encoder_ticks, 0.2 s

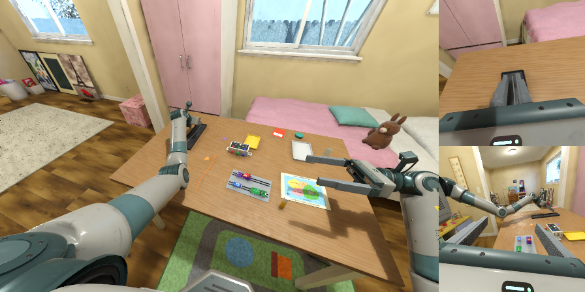R joints 21 35 2 108 -59 84 -37, 516 -198 238, 1 100 -7, 96 -3 -28, 128. L joints 49 4 23 62 8 -62 152, 924 397 59, 78 -4 -62, -5 -100 0, 20. Torso joints 640. Base. Camera 136 22 616, 71 20 -67, 27 -96 0
2282,2443,2074,3271,1371,3004,1628,128,2608,2098,2304,2750,2137,1341,3780,20,640,0,0,2048

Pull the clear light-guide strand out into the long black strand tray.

2283,2444,2074,3272,1371,3004,1629,128,2597,2092,2304,2876,2130,1228,3798,20,640,0,0,2048
